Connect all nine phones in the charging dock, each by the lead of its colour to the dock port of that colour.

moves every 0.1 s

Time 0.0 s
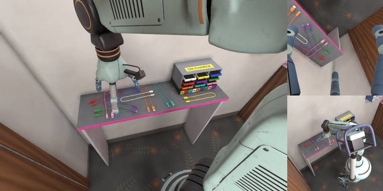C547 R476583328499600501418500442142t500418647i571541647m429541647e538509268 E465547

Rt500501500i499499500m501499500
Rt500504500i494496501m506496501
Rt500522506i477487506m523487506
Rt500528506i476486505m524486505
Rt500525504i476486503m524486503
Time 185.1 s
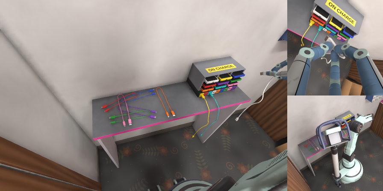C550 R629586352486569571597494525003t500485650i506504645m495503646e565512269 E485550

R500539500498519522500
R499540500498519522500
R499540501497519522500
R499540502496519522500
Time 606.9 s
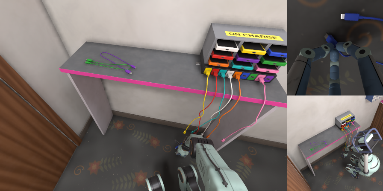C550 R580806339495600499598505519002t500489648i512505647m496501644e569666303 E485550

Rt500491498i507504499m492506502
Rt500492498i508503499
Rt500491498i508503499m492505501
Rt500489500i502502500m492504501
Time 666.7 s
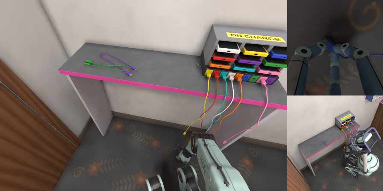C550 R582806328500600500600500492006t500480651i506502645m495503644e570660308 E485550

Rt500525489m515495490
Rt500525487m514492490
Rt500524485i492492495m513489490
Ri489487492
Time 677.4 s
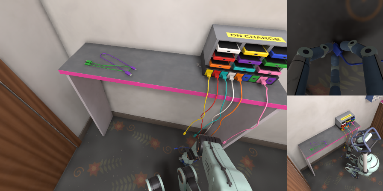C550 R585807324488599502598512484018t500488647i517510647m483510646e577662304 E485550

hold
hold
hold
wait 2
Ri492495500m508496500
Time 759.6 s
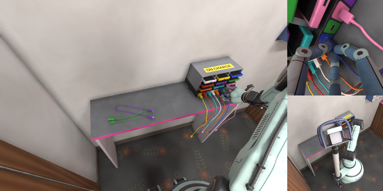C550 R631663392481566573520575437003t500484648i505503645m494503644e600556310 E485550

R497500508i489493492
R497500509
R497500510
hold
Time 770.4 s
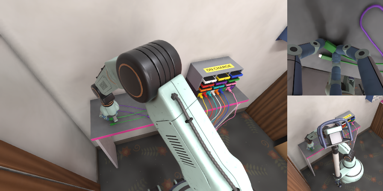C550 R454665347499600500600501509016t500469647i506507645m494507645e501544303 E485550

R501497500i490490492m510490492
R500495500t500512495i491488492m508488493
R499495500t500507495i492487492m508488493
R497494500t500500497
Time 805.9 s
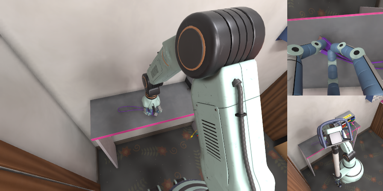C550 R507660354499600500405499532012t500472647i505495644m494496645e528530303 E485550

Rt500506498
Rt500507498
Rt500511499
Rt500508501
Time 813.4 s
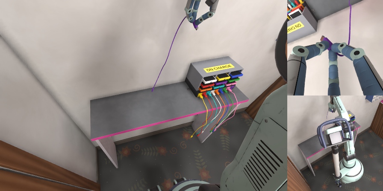C550 R545544378495594534424475560007t500478648i505497646m494498646e546512275 E485550

R559501493501528508500
R557501491502528508500
R554501491502528508500
R553500491503528508500
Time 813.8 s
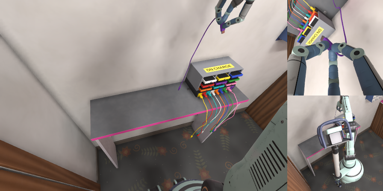C550 R570544374498593538459465584007t500478648i505497646m494498646e549511271 E485550

R551500491503528508500
R551500489504528509500
R550500490504527509500
R549500490504527509500
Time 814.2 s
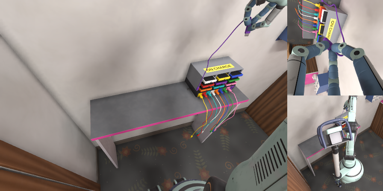C550 R592544370501590543502457590007t500478648i506497646m494498646e552511269 E485550

R549501491505527509500
R549501490506527509500
R549502490506527510500
R548503491506526511500
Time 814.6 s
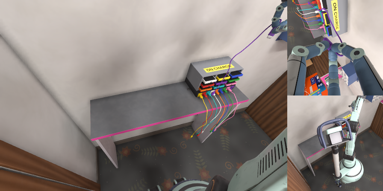C550 R614545366506587550544453576007t500478648i506497646m494498646e556511270 E485550

R550503492507526511500
R550505493507526511500
R550506493508526511500
R551508494508525512500
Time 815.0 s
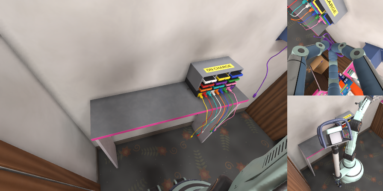C550 R636547363511582556577457547007t500478648i506497646m494498646e564513273 E485550

R550512495508524513500
R549518497508524514500
R544527498508523516500
R536536498506522518500
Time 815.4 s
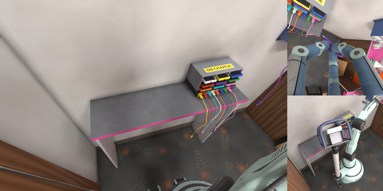C550 R656556362512578561596475512007t500478648i506497646m494498646e576517276 E485550

R526543498504521519500
R517548499504520520500
R509551500503519521500
R504552500502519522500
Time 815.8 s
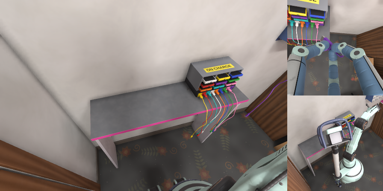C550 R663578362505578562598507482007t500478648i506497646m494498646e585521280 E485550

R501553500501519522500
R500553500500519522500
R500554501500519522500
R500557502499519522500
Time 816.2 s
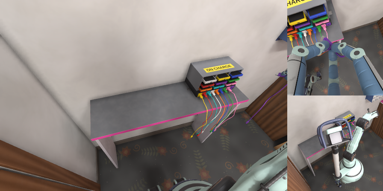C550 R663602363496578562581539456007t500478648i506497646m494498646e592527283 E485550

R499559502498519521500
R498559503498519520500
R498558505498518520500
R498559507497517519500
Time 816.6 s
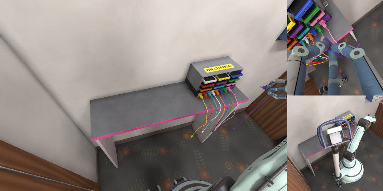C550 R663628365489578561550558435007t500478648i506497646m494498646e602536289 E485550

R497559512497516517500
R495556518498514515500
R493552526498511512500
R491546533499509510500
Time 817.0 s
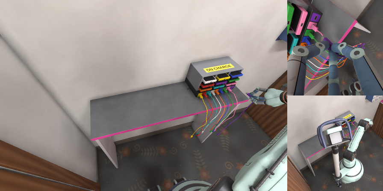C550 R660652374483577561523563426007t500478648i506497646m494498646e610551297 E485550

R490536538500506507500
R490526538501503504500
R491517533502501501500
R493510526
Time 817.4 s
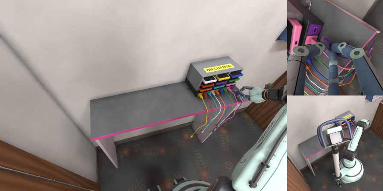C550 R656662389481576563516565426007t500478648i506497646m494498646e611565306 E485550

R496504515
hold
hold
hold
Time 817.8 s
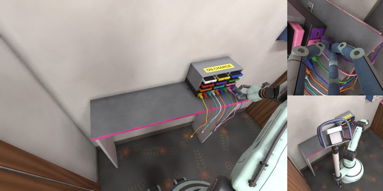C550 R655663392482575563516566426007t500478648i506497646m494498646e611567308 E485550

hold
hold
hold
hold
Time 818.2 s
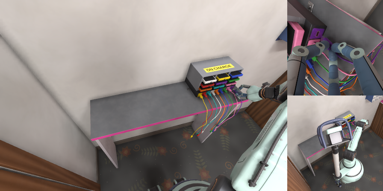C550 R655663392482575563516566426007t500478648i506497646m494498646e611567308 E485550

hold
hold
R500500500500499500500
hold
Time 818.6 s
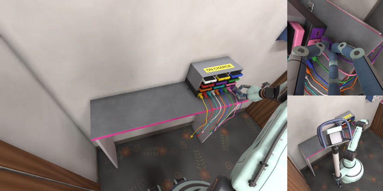C550 R655663392481575563517566426007t500478648i506497646m494498646e611567308 E485550

hold
hold
hold
hold
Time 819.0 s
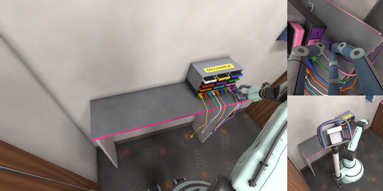C550 R655663392481575563517566426007t500478648i506497646m494498646e611567308 E485550

hold
hold
hold
R499501503502501499500
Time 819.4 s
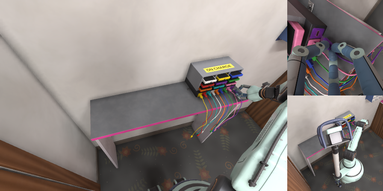C550 R655663392482575563517566427007t500478648i506497646m494498646e611567308 E485550

R498501506504501499500
R498501507503500499500
R499501505
R499500504
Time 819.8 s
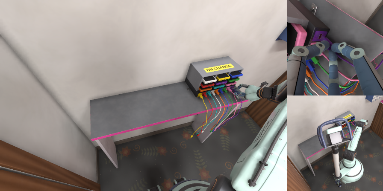C550 R654663395483573566517568429007t500478648i506497646m494498646e610568309 E485550

R499500504
R499500504
R499500504
R499500504
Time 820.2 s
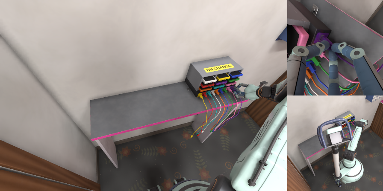C550 R654663396483573566517568429006t500479648i506497646m494498646e610568310 E485550

R499500504
hold
hold
hold
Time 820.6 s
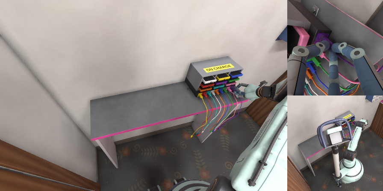C550 R654663396483573566517568429006t500479648i506498646m494499646e610568310 E485550

hold
hold
R498501504
R498501506501501500500
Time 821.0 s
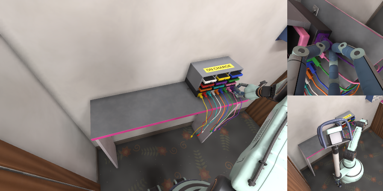C550 R654663397483573566517568429006t500479648i506498646m495499646e610568310 E485550

R498500507
R497500508501500500500
R497500510
R497501510502500501500t500501500
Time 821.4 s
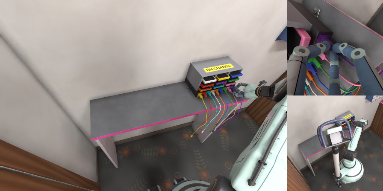C550 R654663398483572567517569430004t500481648i506500646m495501646e610569311 E485550

R496500510
Rt500501500
Rt500503500
Rt500505499
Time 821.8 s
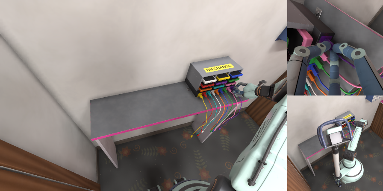C550 R654662399482572568516570430004t500481648i505500646m495501646e610569311 E485550

R498501506
R498501505t500505499
R499501502m509492493
R500501499
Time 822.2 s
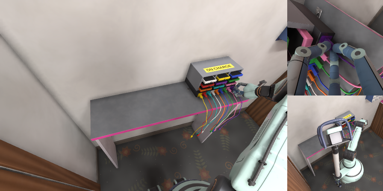C550 R654662398482571568517570431004t500481649i505500646m495501646e610569310 E485550

hold
hold
Rt500492500i509505502m490506502
Rt500487499i508505500m492505500
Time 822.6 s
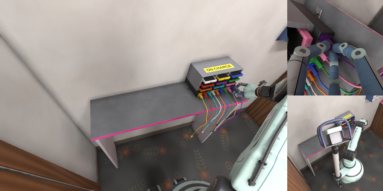C550 R654662398482571568516570431009t500478649i508500646m492501646e610569310 E485550

Rt500486498i508505500m492505500
Rt500495499i510506500m492507500
Rt500504501i504502502m489510503
Rt500511502i500500502m487513505
